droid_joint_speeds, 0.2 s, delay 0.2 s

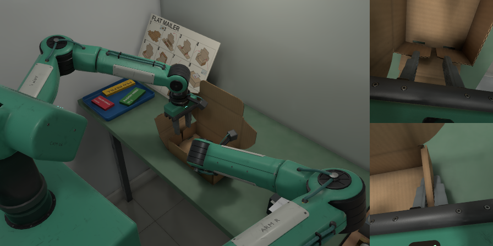R joints 95 21 -111 110 -135 79 -73, 613 -39 26, 67 -6 -74, -10 -99 -1, 10. L joints 104 36 -110 96 99 -76 -39, 618 173 71, 4 -1 -100, -99 11 -4, 42. Torso joints 516. Base. Camera -17 -411 826, 57 51 -65, 65 -76 -3

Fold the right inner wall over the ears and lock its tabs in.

[0.07, 0.02, 0.04, 0.05, 0.07, 0.04, -0.02, 0.94, 0.14, 0.07, 0.10, 0.09, 0.07, -0.12, 0.06, 0.47, 0.000, 0.000, 0.000, 0.00]
